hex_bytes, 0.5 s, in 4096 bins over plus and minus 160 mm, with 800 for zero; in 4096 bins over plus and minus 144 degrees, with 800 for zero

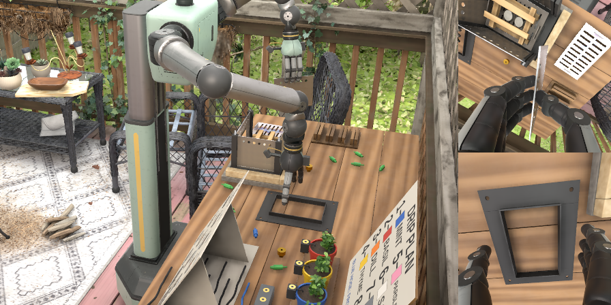R 218 1033 1681, 0 100 0, 30 0 96, 126, tips 0 -74 145, 23 73 147, 0 73 147, -23 73 146. L 252 806 2120, 8 98 -17, -12 18 98, 0, tips 0 8 144, 23 -5 146, 0 -5 146, -23 -6 146. Base. Camera 1113, 1 47 88, 100 -2 0

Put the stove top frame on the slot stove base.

8027FC801800800800000800800800800800800800800800800800800C3C74071681A81990EFFF800800800800800800800800800800800800800800800
